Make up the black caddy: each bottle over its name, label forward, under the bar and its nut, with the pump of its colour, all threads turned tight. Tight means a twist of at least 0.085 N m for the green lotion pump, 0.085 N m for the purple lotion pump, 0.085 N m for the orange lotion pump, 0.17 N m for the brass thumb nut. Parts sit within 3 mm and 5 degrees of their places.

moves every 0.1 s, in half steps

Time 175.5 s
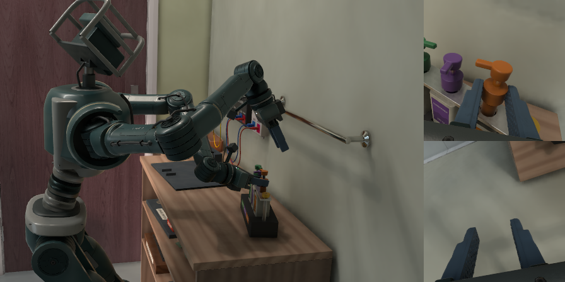C514 R552588580547588501488505599040e486569524 L550631645585527545547499412028e477579680

L500510500
L500508500
L500508500
L500508500
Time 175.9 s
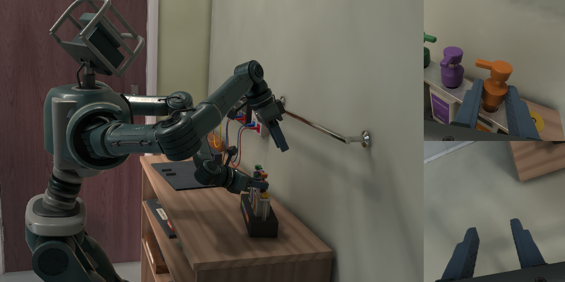C514 R552588580547588501488505599040e486569524 L550633645585527545547499412028e477580680

L499508499
hold
hold
hold
L500502500500500500512
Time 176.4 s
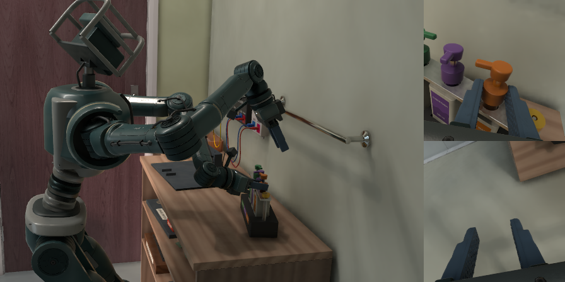C514 R552588580547588501488505599040e486569524 L550634645585526545547499412028e477581679

hold
hold
hold
hold
hold
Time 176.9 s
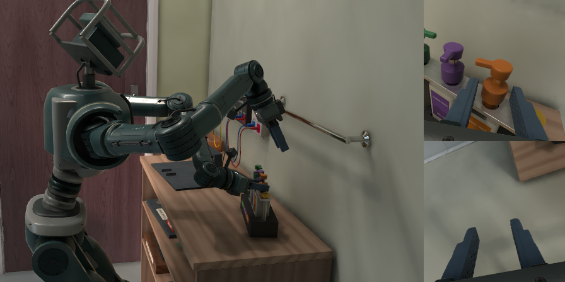C514 R552588580547588501488505599040e486569524 L550634645585526545547499412040e477581679

R499510518500508503510 L480492489
R498520537504516507500 L458484480500500503500
R496530554506524511500 L453484486499502504500
R496536562506530514500 L459486500496502507500
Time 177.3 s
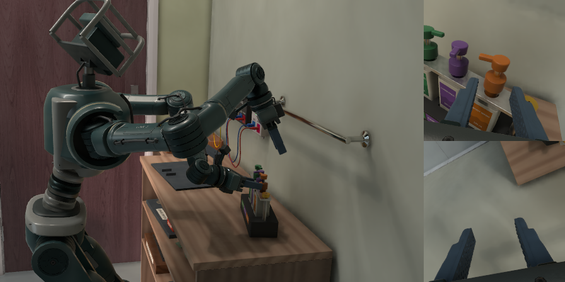C514 R551592587542591498499502600050e490569529 L543632642585528544546500411040e477578680

R496538571508532515500 L462486522490504513500
R495540575509532517500 L463484542486506520500
R495540575508532515500 L456480555484508526500
R495540572509532514500 L448478561483510530500
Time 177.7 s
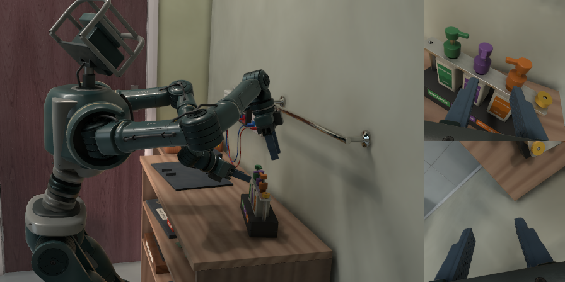C514 R551601603530595494524498597050e499568543 L534628650582544537542497409040e476571695

R494538574509532514500 L445476564481512532500e467454617
R495538575508534515500 L444476565480512530500e455460617
R495538575508532515500 L445478564480510530500
R495540575510532515500 L445476564481510532500
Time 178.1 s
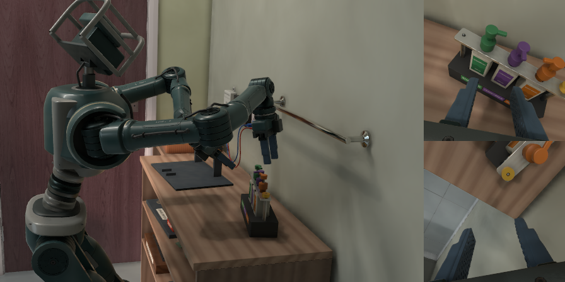C514 R550609619518598494548497588050e505570558 L522623663572566522535492407040e467563721

R495540575510532515500 L445474564481512532500
R495536572509532514500 L447476562481510532500
R495534567507530513500 L448476558483510530500
R496530560506526511500 L455480551484510526500e427498566
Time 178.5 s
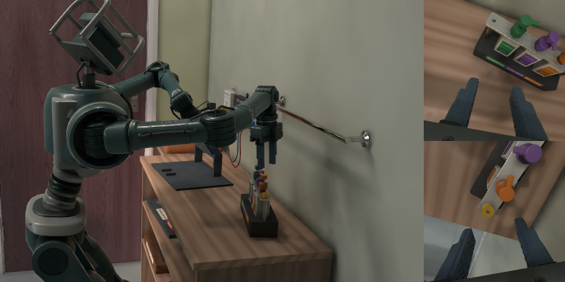C514 R548618635506600497568498573050e509574573 L510618677556583505529486405040e450561743

R497522544505518510500 L467484538488506519500
R498516531504514507500 L475488526492504514500
R501508517 L486494515
R500502506
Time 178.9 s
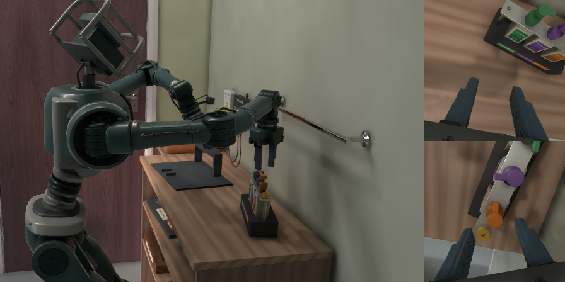C514 R548621643500600499576500565050e509576580 L504615683547588497527483405040e441562750

hold
hold
hold
hold
R500526500500500503491
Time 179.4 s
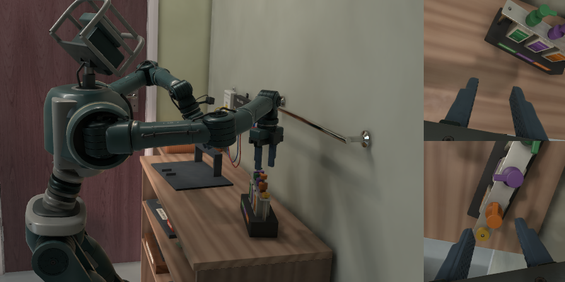C514 R548621643500600499576500565050e509576580 L504615683547588498527483405040e441562750

R501550501
R501560501
R500556500499500501500
R500546497
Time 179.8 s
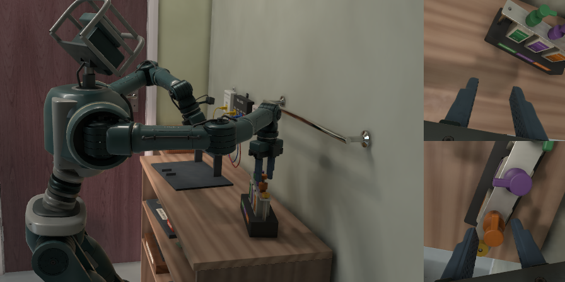C514 R548633643499600499576502565041e509582580 L504615683547588498528483405040e441562750

R500532500
R500516500
hold
hold
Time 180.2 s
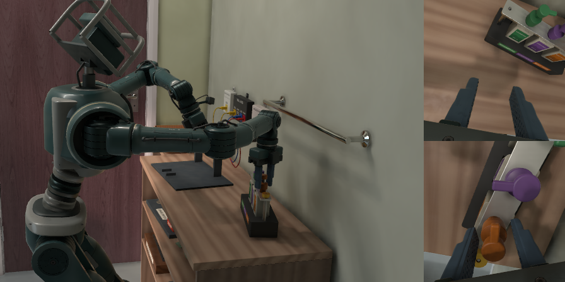C514 R548637643499600499576502565041e509584580 L504615683547588498527483405040e441562750

R500500500500500500482
hold
hold
hold
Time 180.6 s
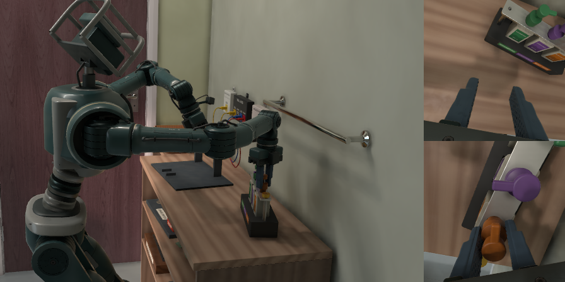C514 R548637643499600499576502565028e509584580 L504615683547588498527483405040e441562750

hold
hold
R500498500500546500500
R500500500500590500500
R500500500499606499500
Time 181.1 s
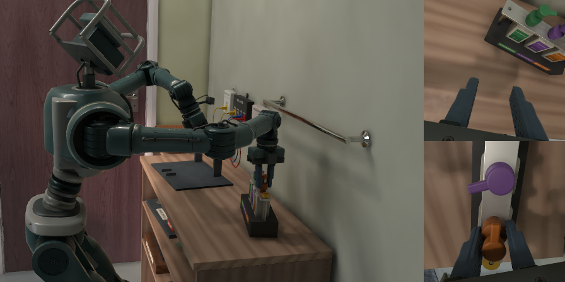C514 R548637643498600499596502528028e509584580 L504615683547588498527483405040e441562750

R500500500499606499500
R500500500499608499500
R500500500499608499500e499492499
R500500500499610499500
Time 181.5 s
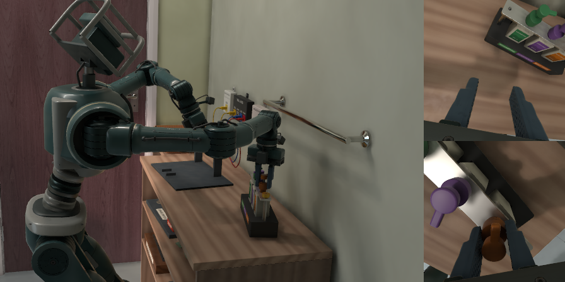C514 R548637643498600499586501449028e509584580 L504615683547588498527483405040e441562750

R499500499499608499500
R500500497499608499500
R501500499499608499500
R501500499497608500500
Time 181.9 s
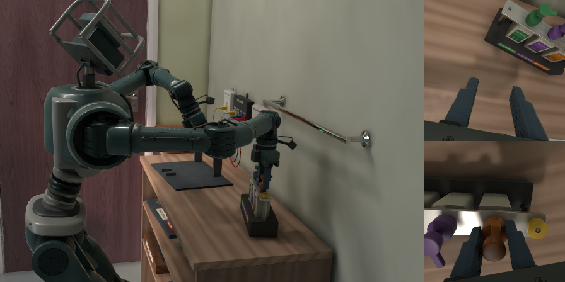C514 R548637643499600499522500402028e509583579 L504615683547588498527483405040e441562750

R499500499497608500500
R499500499497608500500
R499500499497608500500
R500500497497608500500
